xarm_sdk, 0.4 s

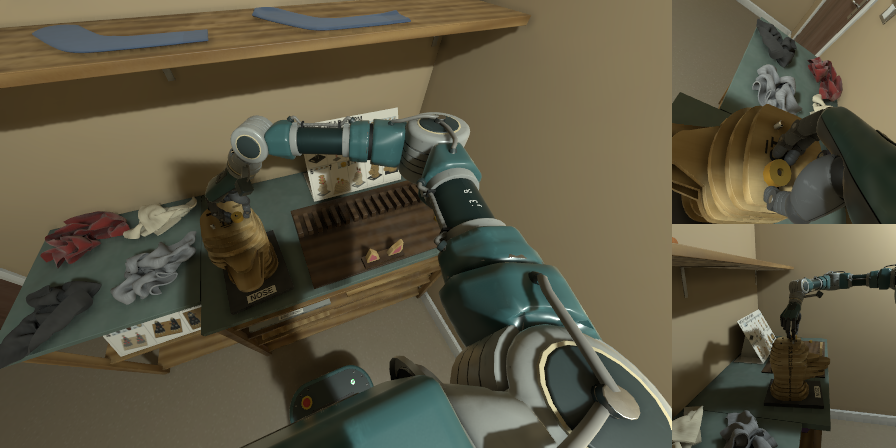R 546 88 275, 0 -1 -100, 22 98 -1, 30, tips 15 24 124, 24 69 126, 6 69 125, -10 40 64, -21 39 58. Base. Head -20 53. Camera 124 -28 719, 56 -20 -80, -34 -94 0
arm.set_servo_cartesian([545.7, 87.6, 275.2, -179.5, -0.1, 167.3])
arm.set_gripper_position(267)
arm.move_thumb(14.9, 23.9, 124.2)
arm.move_index(23.6, 69.0, 125.7)
arm.move_middle(6.0, 69.2, 125.2)
arm.move_ring(-9.8, 39.9, 64.1)
arm.move_little(-21.3, 38.6, 57.8)
base.move(0.0, 0.0, 0.0)
head.move(-20.1, 53.3)

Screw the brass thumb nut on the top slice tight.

arm.set_servo_cartesian([545.8, 88.8, 274.9, -179.6, -0.1, 201.0])
arm.set_gripper_position(182)
arm.move_thumb(15.1, 27.2, 124.2)
arm.move_index(23.6, 64.0, 124.8)
arm.move_middle(6.0, 62.6, 125.2)
arm.move_ring(-9.9, 39.9, 65.6)
arm.move_little(-21.4, 38.6, 59.0)
base.move(0.0, -0.1, 0.0)
head.move(-20.0, 53.2)
